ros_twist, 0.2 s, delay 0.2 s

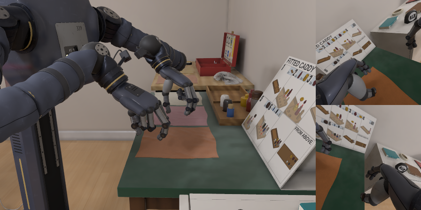R 411 -92 883, 3 17 -98, 100 1 3, 46, tips 15 16 124, 24 77 125, 6 78 125, -10 41 66, -21 39 60. L 412 96 882, 3 -17 -99, -100 0 -3, 46, tips 15 -16 124, 24 -78 125, 6 -78 125, -10 -40 67, -21 -39 60. Base. Camera 715 -664 1150, -42 86 -29, 90 43 -3

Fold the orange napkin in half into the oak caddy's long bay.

right_twist: {linear: {x: 0.002, y: 0.001, z: -0.001}, angular: {x: 0.00, y: 0.00, z: 0.00}}
right_gripper: {position: 0.047}
right_thumb: {thumb_x: 0.000, thumb_y: 0.000, thumb_z: 0.000}
right_index: {index_x: 0.000, index_y: 0.000, index_z: 0.000}
right_middle: {middle_x: 0.000, middle_y: 0.000, middle_z: 0.000}
right_ring: {ring_x: 0.000, ring_y: 0.000, ring_z: 0.000}
right_little: {little_x: 0.000, little_y: 0.000, little_z: 0.000}
left_twist: {linear: {x: -0.002, y: 0.003, z: 0.000}, angular: {x: 0.00, y: 0.00, z: 0.00}}
left_gripper: {position: 0.046}
left_thumb: {thumb_x: 0.000, thumb_y: 0.000, thumb_z: 0.000}
left_index: {index_x: 0.000, index_y: 0.000, index_z: 0.000}
left_middle: {middle_x: 0.000, middle_y: 0.000, middle_z: 0.000}
left_ring: {ring_x: 0.000, ring_y: 0.000, ring_z: 0.000}
left_little: {little_x: 0.000, little_y: 0.000, little_z: 0.000}
cmd_vel: {linear: {x: 0.000, y: 0.000}, angular: {z: 0.34}}
